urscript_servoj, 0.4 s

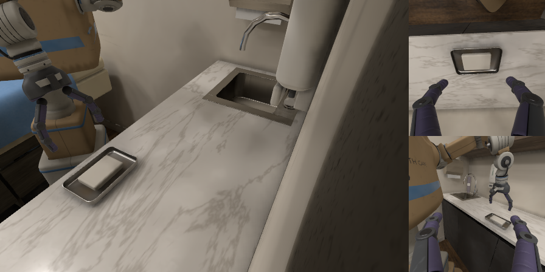R joints 12 51 -11 129 -50 29 143, 282 -110 1125, 2 100 -7, 100 -2 7, 126, tips 0 -74 146, 0 74 147. L joints 122 4 -121 98 -73 13 132, 438 178 1052, 24 24 -94, -71 71 0, 111, tips 0 64 146, 0 -64 147. Torso joints 558. Camera 929 341 1400, -73 23 -64, 28 96 3
servoj([0.2053, 0.8930, -0.1851, 2.2589, -0.8661, 0.4979, 2.4890]) # right
rq_move(0) # right
set_thumb([0.000, -0.074, 0.146]) # right
set_index([0.000, 0.074, 0.147]) # right
servoj([2.1375, 0.0740, -2.1062, 1.7064, -1.2769, 0.2329, 2.3117]) # left
rq_move(30) # left
set_thumb([0.000, 0.064, 0.146]) # left
set_index([0.000, -0.064, 0.147]) # left
set_torso([0.558])

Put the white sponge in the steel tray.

halt
